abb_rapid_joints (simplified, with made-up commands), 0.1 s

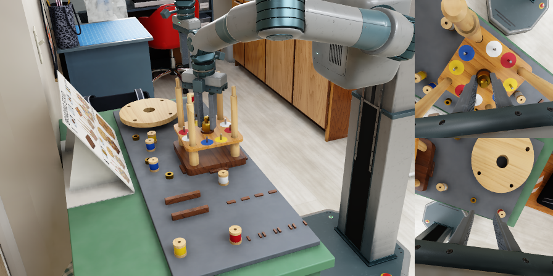R joints 105 58 -96 119 -80 93 48, 517 -314 214, 0 0 -100, 21 -98 0, 45. L joints 110 16 -117 103 -75 66 -56, 563 26 130, 0 0 -100, -70 71 0, 31. Torso joints 735. Base. Camera 917 1204 749, -25 -84 -48, -95 31 -5
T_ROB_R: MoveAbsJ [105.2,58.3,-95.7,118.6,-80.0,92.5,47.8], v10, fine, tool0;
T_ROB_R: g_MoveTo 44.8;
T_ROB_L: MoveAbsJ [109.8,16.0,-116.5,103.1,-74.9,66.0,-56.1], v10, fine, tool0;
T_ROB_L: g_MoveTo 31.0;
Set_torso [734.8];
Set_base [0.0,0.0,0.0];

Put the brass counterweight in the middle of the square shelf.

T_ROB_L: MoveAbsJ [109.7,16.0,-116.6,103.1,-74.9,66.0,-56.2], v10, fine, tool0;
T_ROB_L: g_MoveTo 41.0;
Set_base [0.0,0.1,0.0];
